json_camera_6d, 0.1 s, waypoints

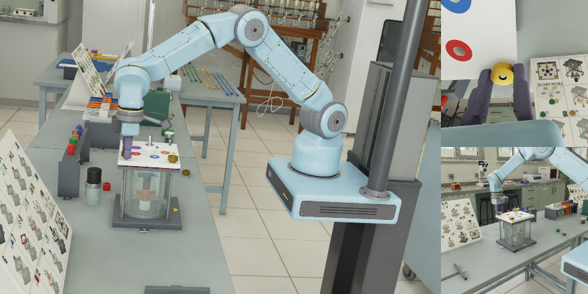R -237 16 1333, -12 95 29, 31 32 -90, 26. Base. Camera 1421, 12 -95 -29
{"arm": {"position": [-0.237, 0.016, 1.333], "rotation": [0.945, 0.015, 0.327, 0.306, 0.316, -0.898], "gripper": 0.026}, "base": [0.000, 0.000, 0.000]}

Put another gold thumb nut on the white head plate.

{"arm": {"position": [-0.242, 0.013, 1.332], "rotation": [0.993, 0.105, 0.060, 0.026, 0.298, -0.954], "gripper": 0.017}, "base": [0.000, 0.001, 0.000]}
